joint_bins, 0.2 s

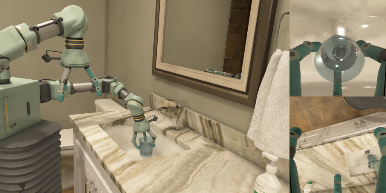R joints 132 21 -91 79 -109 142 99, 439 -100 1122, 0 0 -100, 0 100 0, 142, tips 0 -82 147, 71 41 147, -71 41 147. L joints 96 50 -104 93 -133 95 1, 576 367 761, 21 21 -95, 95 -28 15, 70, tips 0 47 146, 36 -22 146, -35 -21 146. Torso joints 189. Camera 900 -846 1327, -26 93 -24, 96 28 5

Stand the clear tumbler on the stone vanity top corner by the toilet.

128 128 128 128 128 128 128 255 128 128 128 128 128 128 128 128 128 140 139 128 148 132 138 122 100 128 128 128 128 128 128 128 128 128 128
